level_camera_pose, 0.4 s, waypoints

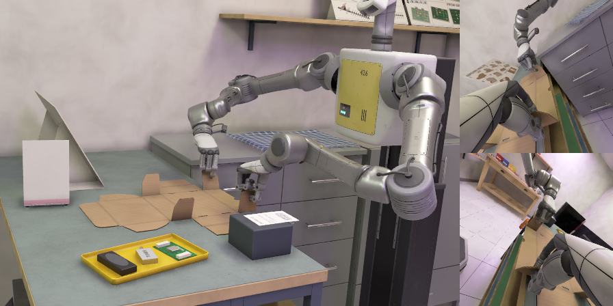R -39 483 1766, 1 99 -17, 26 -17 -95, 0, tips 18 42 122, 20 58 123, 7 48 69, -11 44 63. L 82 482 1547, -14 98 11, 66 17 -73, 0, tips 19 -44 121, 19 -58 123, 7 -47 69, -11 -45 63. Base. Camera 522, 1 22 98, 100 -6 0
R490621691501599483526483405000t500500500i500500500m500500500r500500500 L521620637486598511566517427000t500500500i500500500m500500500r500500500 B500500500

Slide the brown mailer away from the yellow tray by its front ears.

R487621700501599484526484405000t501511495i502490495m500501499r500502498 L517621646486598511567517428000t501491496i502509495m500499498r500499498
